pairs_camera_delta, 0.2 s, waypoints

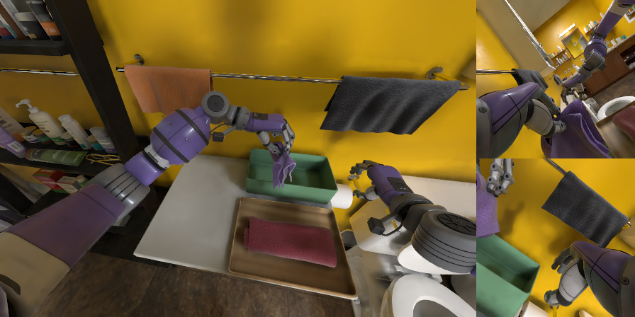R 350 69 466, 8 21 97, 13 -97 20, 44, tips 15 17 124, 24 76 125, 6 77 125, -10 40 66. L 131 -27 459, 54 64 54, -83 32 46, 5, tips 20 -34 125, 24 -54 126, 6 -53 125, -10 -43 56. Base. Head 9 45. Camera 534, 0 -71 -70

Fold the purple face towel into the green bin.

R: grip=-1 thumb thumb_x=+0 thumb_y=+0 thumb_z=+0 ring ring_x=+0 ring_y=+0 ring_z=+0 | L: position x=+0 y=+0 z=+0 rotation rx=+0.0 ry=+0.1 rz=+0.0 grip=-5 thumb thumb_x=-3 thumb_y=-22 thumb_z=-8 index index_x=-3 index_y=+12 index_z=-5 middle middle_x=+0 middle_y=+8 middle_z=-5 ring ring_x=+0 ring_y=+0 ring_z=+1 | base forward=+2 left=-3 turn_left=+0.0 | head pan=+0.1 tilt=+0.0
